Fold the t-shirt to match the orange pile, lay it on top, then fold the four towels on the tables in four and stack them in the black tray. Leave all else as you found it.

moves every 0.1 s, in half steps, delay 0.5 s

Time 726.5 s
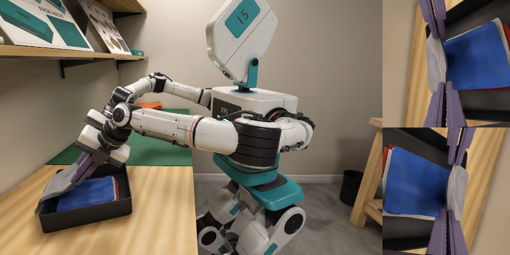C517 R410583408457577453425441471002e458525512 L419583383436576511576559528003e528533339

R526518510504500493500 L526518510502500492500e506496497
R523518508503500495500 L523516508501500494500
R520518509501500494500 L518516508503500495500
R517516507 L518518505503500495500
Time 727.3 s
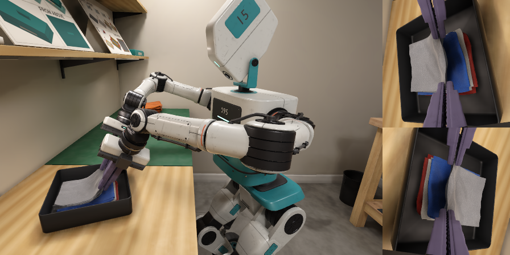C517 R424591414466584457419451469002e458525516 L434591389445582515582549531003e533533336

hold
L502502501
hold
hold
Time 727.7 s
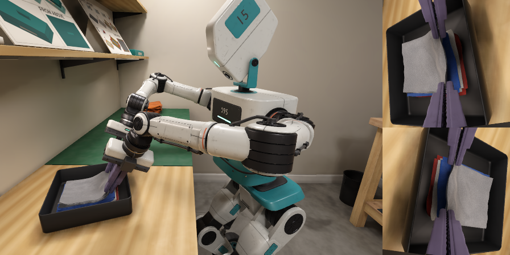C517 R429595415469585458417454469002e458526517 L438595390449584516583545531003e534534335

hold
hold
hold
hold
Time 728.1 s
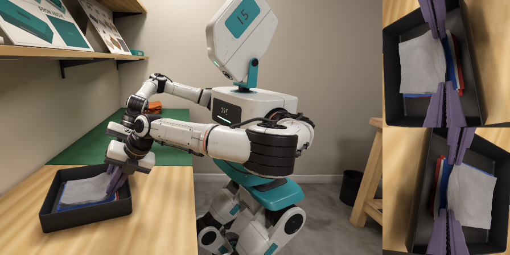C517 R429596416470586459416456468002e458527517 L439596390449585516584544532003e534535335

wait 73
R500500500500500500514 L500500500500500500513
hold
hold
hold
hold
R502498501 L501496498
R503494502 L503494499
R503492502 L503492499
R503490502 L504490500
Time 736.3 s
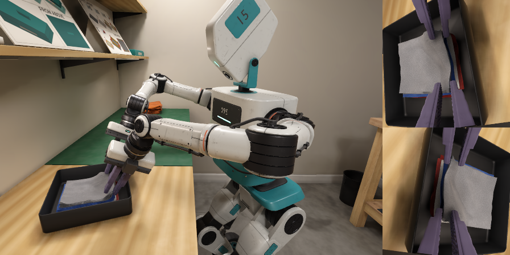C517 R429596416470586459416456468016e458527517 L439596390449585516584544532016e534535335

R504488505 L505488498
R503486506 L506486497
R503484506 L509484496
R504480509500500500507 L511482497500500500507
R505478512499500502500 L512478495
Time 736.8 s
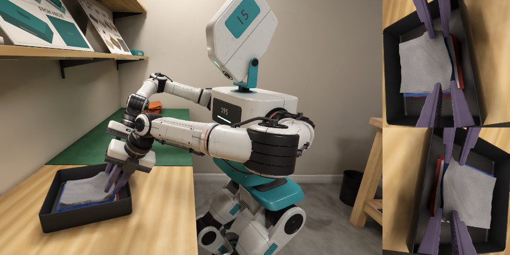C517 R430595416470586459416456468016e458526517 L439595390449585516584544532016e534534335

R506476515499500502514 L513474493499500502514
R506472517e508482518 L515472490
R507468520500500500515e511480522 L518470489499500502521
R507466524 L521466487
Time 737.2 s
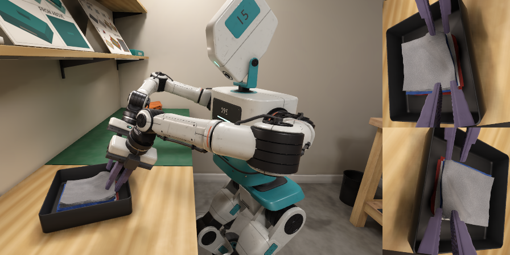C517 R431592417470586459416456468016e458525519 L441592390449585516584544532016e536533334

R508464527499500502513 L524464486500500500534
R509464528 L526464487499500502500
R515464531499498502515 L532464488496500503515
R519464536498498503500 L539464488
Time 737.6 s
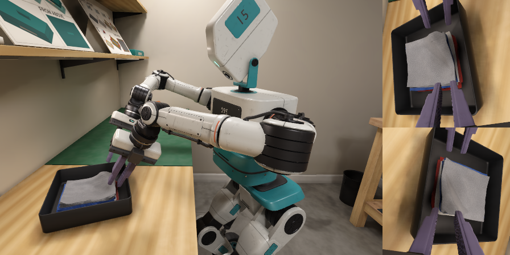C517 R432587420469585458417455469030e460522523 L444587388448584516583545532016e539531333

R521464540498500503514 L542460487497500501514e538482489
R525462541 L546462487498498503500e543484489
R529464542499500502513 L551464487498498503513
R530464544 L552464485497500501500
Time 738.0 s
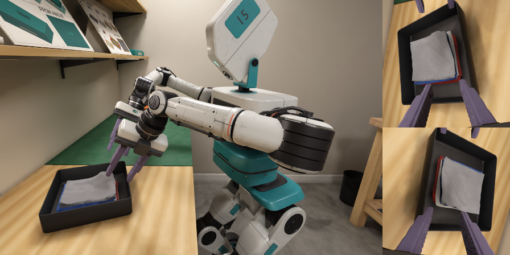C517 R434579426468585458417453469050e462520529 L449579385447583515583547531050e545529330

R532466545499500502512 L552466488497500501512
R532468545499500502500 L552466488
R531470543499500502509 L552468488497498501509
R529470539499498502500 L548470488
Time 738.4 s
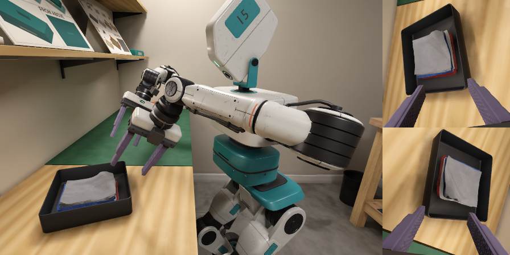C517 R438571434467583456418451469079e466518539 L458571382445583513582549531079e553526327

R527474538499498502507e527498534 L544476490497500501507
R524476534 L541478493
R519482527 L532482493
R508492514 L515490497
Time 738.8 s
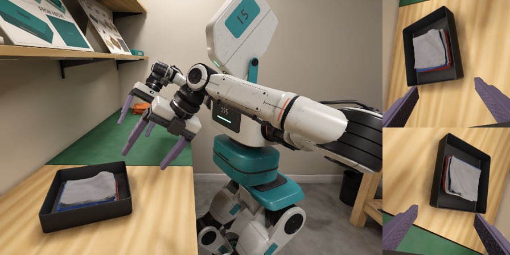C517 R445563444465582455419449470104e472518549 L470563380444582512581551531104e564526325

hold
hold
hold
hold
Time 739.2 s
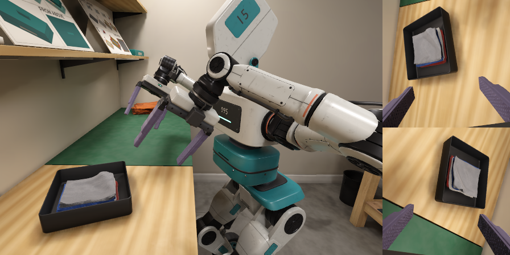C517 R451557452464581454421447470120e477518557 L480557377443581510580552530120e572526324

hold
hold
hold
hold
